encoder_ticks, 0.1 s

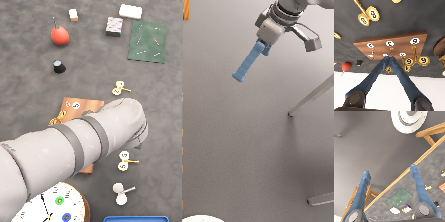R joints 91 35 -87 93 128 -114 70, 563 -162 190, 0 0 -100, -41 91 0, 124. L joints 106 41 -137 110 -151 80 -77, 580 337 70, 45 38 -81, -67 74 -2, 0. Camera 275 297 702, 39 -29 -87, -40 -91 13
3080,2447,1054,3101,3506,754,2850,124,3255,2517,495,3302,334,2958,1173,0

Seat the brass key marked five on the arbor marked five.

3080,2447,1054,3101,3506,754,2850,124,3250,2537,547,3295,465,2954,1152,0
